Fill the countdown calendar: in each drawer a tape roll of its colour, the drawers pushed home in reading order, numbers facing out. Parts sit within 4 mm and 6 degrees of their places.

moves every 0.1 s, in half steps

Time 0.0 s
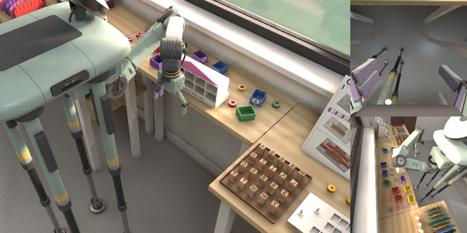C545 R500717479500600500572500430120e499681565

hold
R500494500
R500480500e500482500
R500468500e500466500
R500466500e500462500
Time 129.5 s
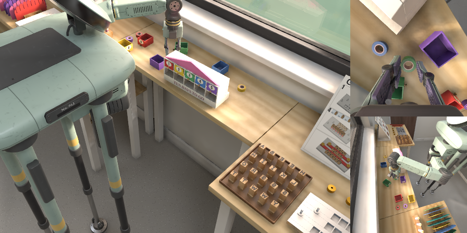C545 R501727576500600500400500498034e414676553

R512460524500450500500
R518474533500430500500e527480500
R522486541500416500500e533504512
R524496545500406500500e536506515
R524502545500404500500
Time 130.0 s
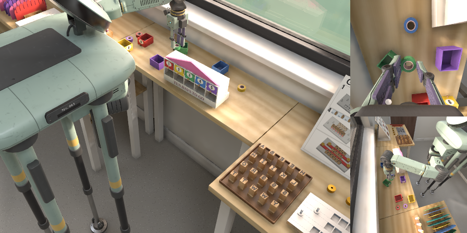C545 R506721587500600499430500428034e422673554

R524500545502404501500
R522500541502412501500
R519500534501428498500
R512500524501448498500
R508500513502468501500
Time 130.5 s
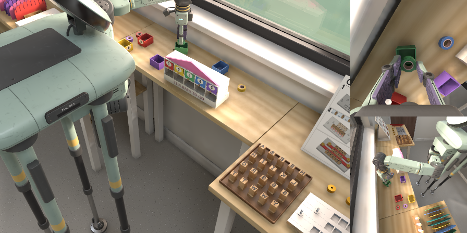C545 R511721596500600500491500400034e431669555

R504500505502486501500
hold
hold
hold
R502504501
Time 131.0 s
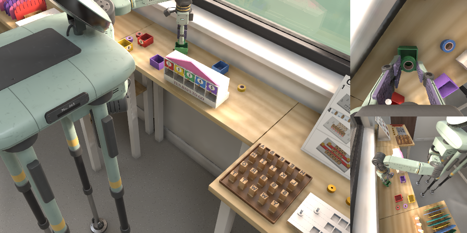C545 R512721597500600500494500400034e432668555

R502510501
R500518500
R500522500
R500518500
R500512500
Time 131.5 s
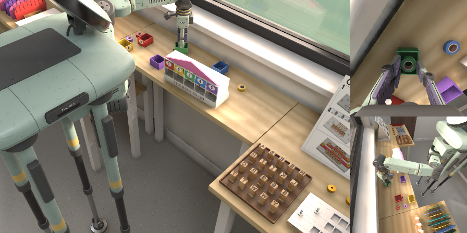C545 R512725597500600500494500400034e432670556

R500506500
R500504500500500500524
hold
hold
hold
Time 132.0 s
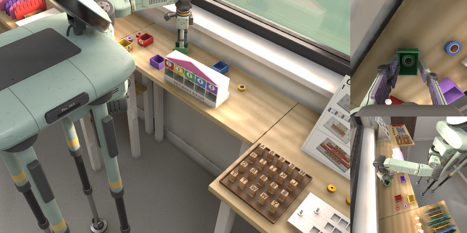C545 R512726597500600500494500400049e432670556

hold
hold
R499500502498500499504
R492500501500500497500
R486502502501500496500
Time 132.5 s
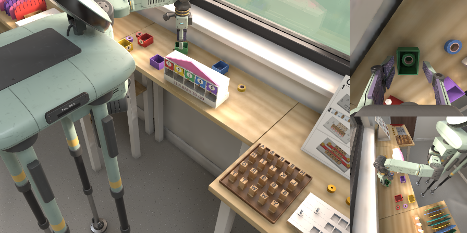C545 R511726597501600500494500400062e431671556

R480510503500500493500
R480520503500500493500
R486522502
R492518501500500497500
hold
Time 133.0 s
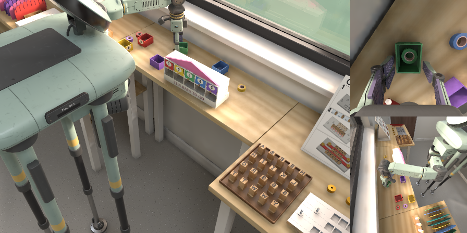C545 R507730598505600500494500400062e424673555

hold
R500500500500500500483
hold
hold
hold
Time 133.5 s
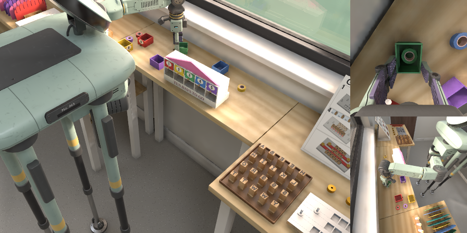C545 R507730598506600500494500400051e424673555

hold
hold
hold
R500500500500500500496
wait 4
R500488500
R500476500499502502500
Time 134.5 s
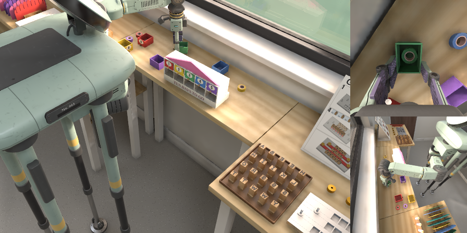C545 R507729598505600500494500400049e424673555

R498460496499510502500
R494452491500520500500
R484454481500542500500
R479466472500562500500e478506496
R472484464498578499500
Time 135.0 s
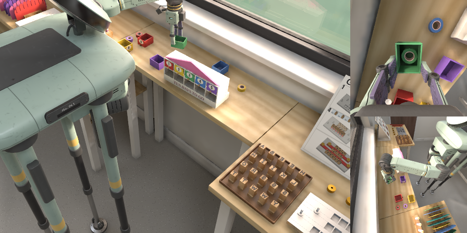C545 R503718593505600498457501410049e422670553

R467496458498594499500
R462500457498598499500
R462500457499598502500
R461502458499598502500
R461502458499598502500
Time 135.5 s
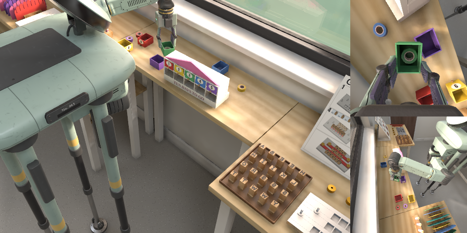C545 R493718581501600495402500480049e411677552

R461500458497598500500e467516490
R461500458497598500500e468506486
R464500458499596502500e468490479
R465502456499598502500e468492479
R465500456499600502500e468490476
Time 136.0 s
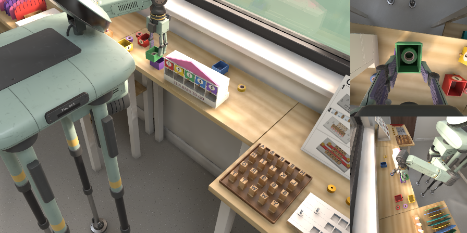C545 R482718569495600496426500568049e402678548

R467500458499600502500e468498479
R471500456499598502500e471496478
R474500455497598500500e473500480
R479500454499598502500e474490475
R480502453499598502500e477500480
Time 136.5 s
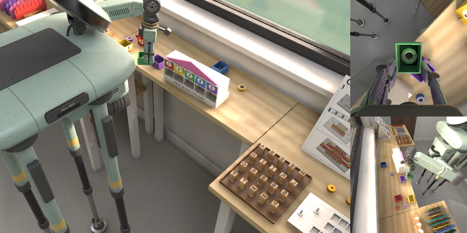C545 R476718558493600501502499600049e393677541

R486500452499598502500e477498480
R492500451499596502500e482500484
R497500448499596502500e485498486
R502500447499598502500e489508494
R508500446500598500500e494508498
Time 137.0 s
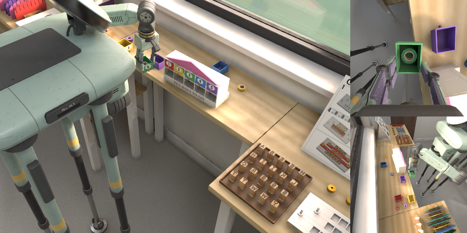C545 R474718542496600508587500549049e388677537

R515500444500598500500e502510507
R522502441499596502500e512500511
R529506442499594502500e522512527
R534510448503586500500e534526541
R537516458505576496500e530504523
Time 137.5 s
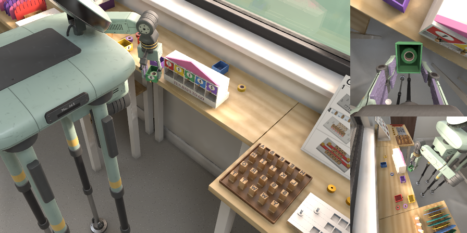C545 R481720527504599511593500464049e393680543

R535516476509556494500e517494510
R529514492510534493500e513502510
R520510503510516493500
R511504508506504495500
R505500506504500498500
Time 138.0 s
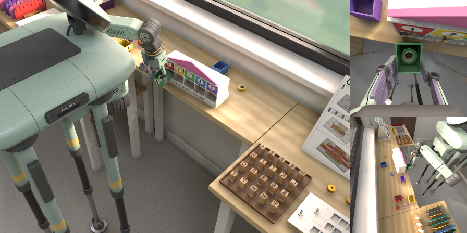C545 R487723526511598517583500444049e396680545

hold
hold
hold
R503502502
R506504505501498498500
R508504506
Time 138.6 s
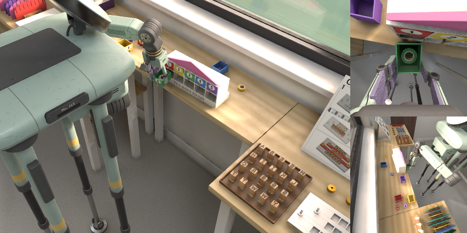C545 R488723526512598518583500444049e397680545

R511506506
R512506507
R512504507498502499500
R510500513495508504500
R507496520491512506500
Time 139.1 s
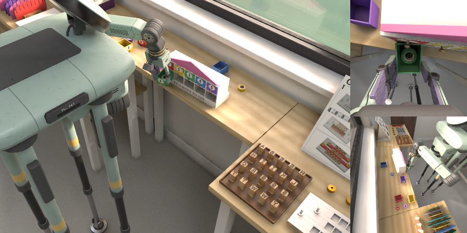C545 R491724529511598516582500443049e399680547

R509492524488514509500
R509490524488514509500
R510494517492510507500
R506498509
R502498504
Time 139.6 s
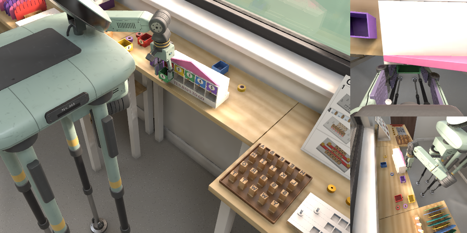C545 R493723534506600507576500435049e404682550

hold
hold
hold
R500500500500500500510
R500500500500500500508
hold
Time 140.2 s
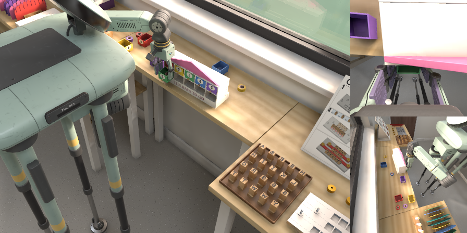C545 R493723534506600507576500435056e404682550

hold
R495500494
R484498481
R473498470501502498500
R466500459
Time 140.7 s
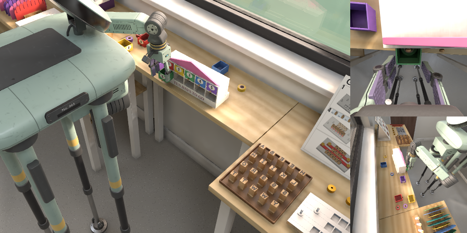C545 R490722530507599508575500434057e401683549

R474500461501500498500
R492500467503500500500
R511500478
R523500490e522478507
R528500503
